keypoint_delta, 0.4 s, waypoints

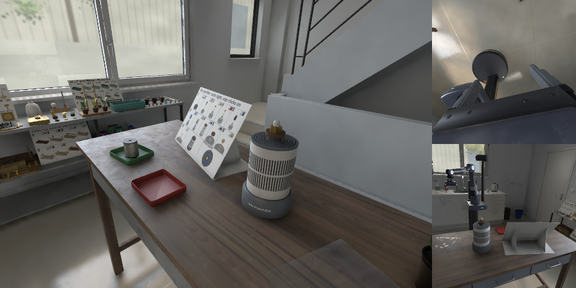R -248 108 -120, 0 100 0, 70 0 -71, 110. Base. Camera 438, 1 40 92, 100 -3 0

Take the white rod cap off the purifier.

R500500499 B536499496
